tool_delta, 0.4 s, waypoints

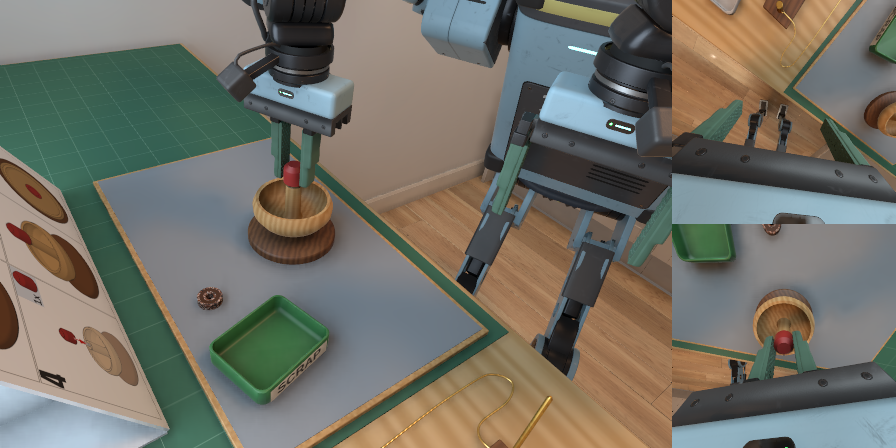R -23 315 487, 0 100 0, -88 0 47, 25. L 233 250 335, 0 100 0, -86 0 51, 110. Base. Camera 426, 6 63 78, 100 -9 0

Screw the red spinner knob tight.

R500500501500500571475 L500500500
